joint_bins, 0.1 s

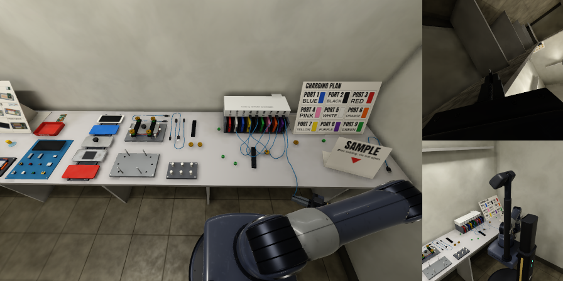R joints 75 92 65 43 91 29, 291 -267 713, 49 83 -27, -81 55 22, 6. Torso joints 523. Base. Head 0 52. Camera 16 151 1542, 61 0 -79, 0 -100 0

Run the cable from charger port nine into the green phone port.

128 116 142 128 116 135 0 128 128 128 128 128 128
